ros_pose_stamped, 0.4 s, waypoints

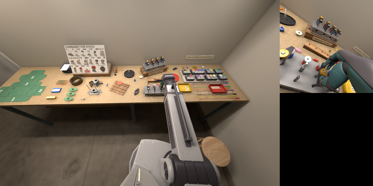R 655 193 975, -1 0 -100, 99 14 -1, 28, tips 15 26 122, 24 69 123, 6 69 123, -8 31 76, -18 32 68. Base. Camera 22 196 1678, 54 19 -82, 34 -94 0
pose: {position: {x: 0.6555, y: 0.1935, z: 0.9754}, orientation: {x: -0.655, y: -0.756, z: 0.006, w: 0.004}}
gripper: {position: 0.0283}
thumb: {thumb_x: 0.0154, thumb_y: 0.0257, thumb_z: 0.1218}
index: {index_x: 0.0236, index_y: 0.0690, index_z: 0.1226}
middle: {middle_x: 0.0063, middle_y: 0.0690, middle_z: 0.1230}
ring: {ring_x: -0.0083, ring_y: 0.0306, ring_z: 0.0756}
little: {little_x: -0.0180, little_y: 0.0317, little_z: 0.0684}
base: {forward: 0.0000, left: 0.0000, turn_left: 0.000}

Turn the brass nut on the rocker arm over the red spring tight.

pose: {position: {x: 0.6564, y: 0.1935, z: 0.9770}, orientation: {x: -0.305, y: -0.952, z: -0.002, w: 0.004}}
gripper: {position: 0.0281}
thumb: {thumb_x: 0.0155, thumb_y: 0.0256, thumb_z: 0.1219}
index: {index_x: 0.0236, index_y: 0.0692, index_z: 0.1226}
middle: {middle_x: 0.0063, middle_y: 0.0692, middle_z: 0.1230}
ring: {ring_x: -0.0091, ring_y: 0.0312, ring_z: 0.0774}
little: {little_x: -0.0180, little_y: 0.0327, little_z: 0.0704}
